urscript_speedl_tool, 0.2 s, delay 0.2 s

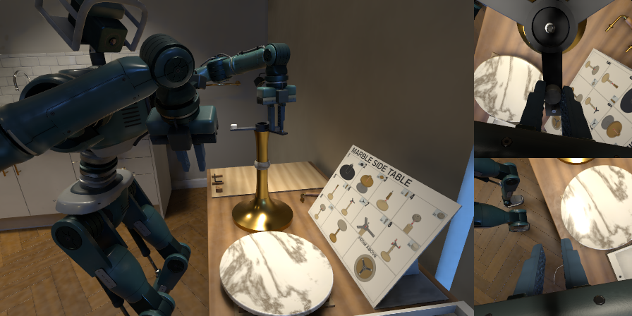R -91 187 476, 3 91 41, 100 -1 -6, 21. L 116 197 802, 1 100 -1, 94 -1 35, 19. Base. Camera 559, -1 35 94, 100 4 0

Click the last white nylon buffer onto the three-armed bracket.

speedl(in_tool([0.000, 0.000, 0.000, 0.00, 0.00, 0.00]), a=5) # right
rq_move(207) # right
speedl(in_tool([-0.032, 0.006, -0.040, 0.00, 0.00, 0.00]), a=5) # left
rq_move(255) # left
set_base([0.000, 0.000, 0.00])
